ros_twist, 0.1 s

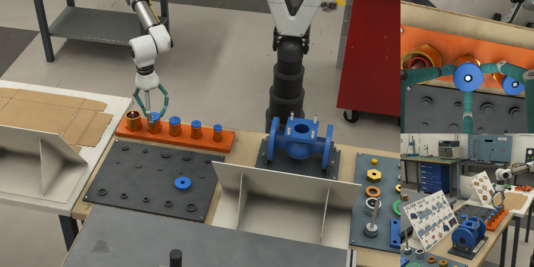R 411 -441 73, -2 5 -100, 34 94 4, 40, tips 0 -25 198, 24 14 199, -22 14 198. Base. Camera 2029 156 1445, -74 -19 -65, -24 97 -2

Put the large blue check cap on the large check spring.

twist: {linear: {x: -0.006, y: 0.005, z: 0.009}, angular: {x: 0.00, y: 0.00, z: 0.00}}
gripper: {position: 0.025}
thumb: {thumb_x: 0.000, thumb_y: -0.180, thumb_z: 0.050}
index: {index_x: 0.250, index_y: 0.150, index_z: 0.100}
middle: {middle_x: -0.230, middle_y: 0.140, middle_z: 0.090}
cmd_vel: {linear: {x: 0.000, y: 0.000}, angular: {z: 0.00}}
